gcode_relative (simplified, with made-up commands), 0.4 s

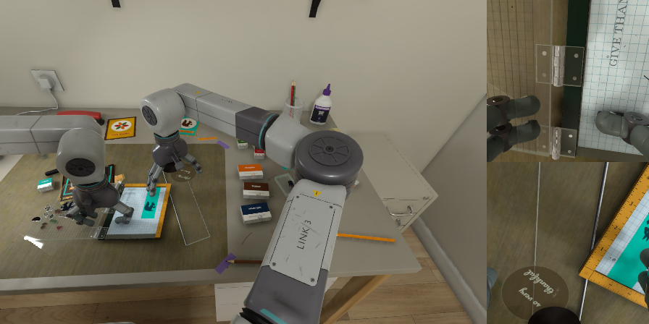R 654 -123 38, 0 0 -100, -50 86 0, 126, tips 0 -76 145, 12 74 147, -12 75 147. L 534 41 13, 1 13 -99, -2 -99 -13, 45, tips 0 31 130, 12 -30 131, -12 -30 131. Camera 167 -253 574, 72 -10 -69, -7 -100 6

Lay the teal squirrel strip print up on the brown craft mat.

T1 G91 G1 X-0.6 Y-1.7 Z-14.8
T2 G91 G1 X0.1 Y-0.6 Z2.3 A0.0 B0.0 C0.0 S46.9
